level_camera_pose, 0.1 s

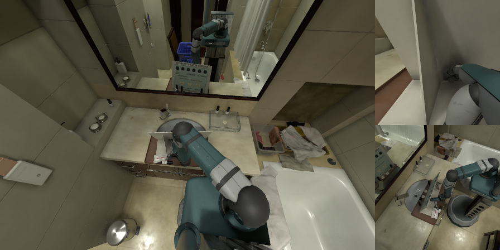R -164 951 425, -74 67 12, 10 -7 99, 96, tips 13 -37 105, 22 125 112, 4 126 113. Base. Head 8 55. Camera 1755, 0 82 57, 100 0 0
R459738356426567512510493599096t500500500i500500500m500500500 B500500500 E500500

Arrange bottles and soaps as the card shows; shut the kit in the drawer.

R459738356426567513510493599096t501488488
